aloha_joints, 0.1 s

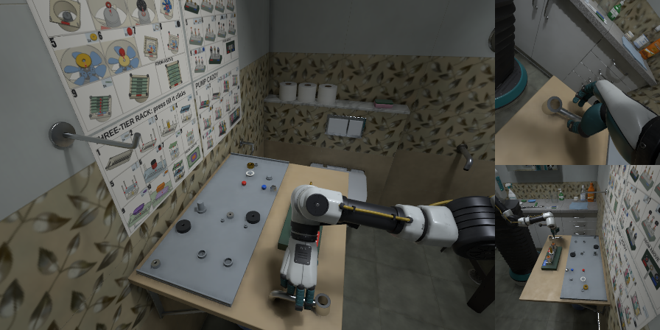R joints 24 17 76 53 -95 -79, 472 -257 56, -1 1 -100, 18 98 0, 37, tips 15 21 125, 23 73 126, 6 73 125, -10 40 66, -21 39 60. Torso joints 412. Base. Camera 558 81 638, 9 -83 -55, -100 -8 -3
[0.412, 0.305, 1.329, 0.931, -1.652, -1.381, 0.39, 0.015, 0.021, 0.125, 0.023, 0.073, 0.126, 0.006, 0.073, 0.125, -0.010, 0.040, 0.066, -0.021, 0.039, 0.060, 0.412, 0.000, 0.000, 0.000]

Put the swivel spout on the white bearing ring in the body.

[0.405, 0.302, 1.330, 0.923, -1.640, -1.387, 0.39, 0.015, 0.020, 0.124, 0.023, 0.073, 0.125, 0.006, 0.072, 0.125, -0.010, 0.040, 0.066, -0.021, 0.039, 0.060, 0.412, 0.000, 0.000, 0.000]
